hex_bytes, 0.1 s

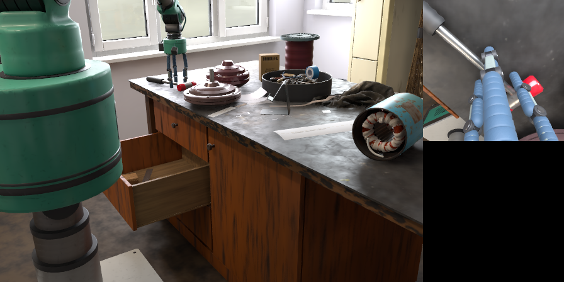R -169 434 1888, 0 100 0, 70 0 71, 55. Camera 883, -1 35 94, 100 4 0

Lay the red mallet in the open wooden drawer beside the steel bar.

8007FF805800800800E16
